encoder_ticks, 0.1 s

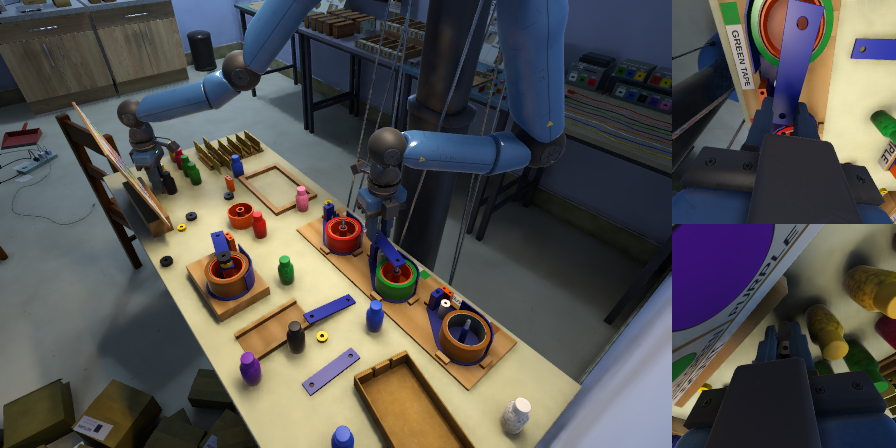R joints 33 33 45 0 -78 4, 528 -504 28, 0 0 -100, -60 -80 0, 17. L joints -30 -32 131 0 -99 106, 219 135 101, 1 0 -100, 97 -25 1, 28. Torso joints 780. Base. Camera 698 582 694, -47 -59 -66, -78 62 0
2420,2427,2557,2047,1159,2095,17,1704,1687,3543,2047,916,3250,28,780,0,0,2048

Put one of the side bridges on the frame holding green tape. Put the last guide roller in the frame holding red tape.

2420,2428,2556,2047,1159,2095,0,1679,1679,3546,2049,921,3276,0,780,0,0,2048
